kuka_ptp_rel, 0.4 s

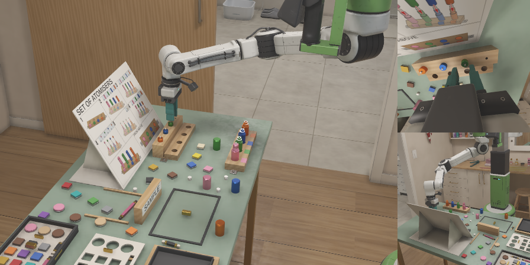R joints 42 72 -94 76 74 -82 32, 938 -100 898, -1 1 -100, 6 -100 -1, 27. Torso joints 495. Base. Camera 307 1515 1804, 27 -83 -49, -95 -32 2

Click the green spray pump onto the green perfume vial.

PTP_REL {A1 -1.83, A2 -1.24, A3 -0.05, A4 -4.46, A5 -0.52, A6 1.68, A7 -2.28}
